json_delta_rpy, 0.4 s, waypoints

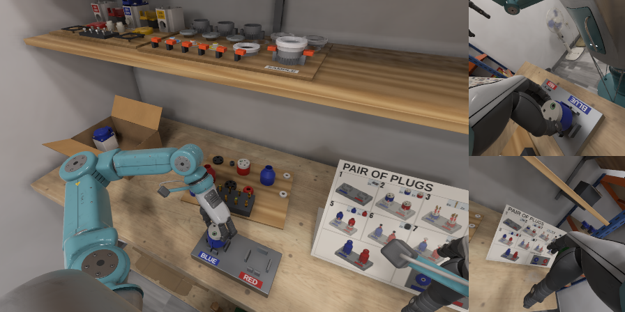R 491 -75 342, 9 11 -99, 99 6 10, 96, tips 15 -12 123, 21 106 124, 4 106 125. L 350 285 102, 0 0 -100, -27 96 0, 43, tips 15 -15 124, 21 -73 125, 4 -74 125. Base. Camera 202 -31 668, 42 64 -65, 84 -55 0

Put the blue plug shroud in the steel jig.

{"right": {"position": {"x": 0.0, "y": -0.1, "z": 0.0}}, "left": {"position": {"x": -0.2, "y": 1.7, "z": -6.4}, "rotation": {"roll": -0.4, "pitch": -2.7, "yaw": 0.5}, "grip": 0.29, "thumb": {"thumb_x": 2.0, "thumb_y": -27.2, "thumb_z": -6.1}, "index": {"index_x": -0.7, "index_y": 17.0, "index_z": -4.0}, "middle": {"middle_x": 1.0, "middle_y": 11.4, "middle_z": -3.3}}, "base": {"forward": 0.1, "left": -0.2, "turn_left": 0.0}}
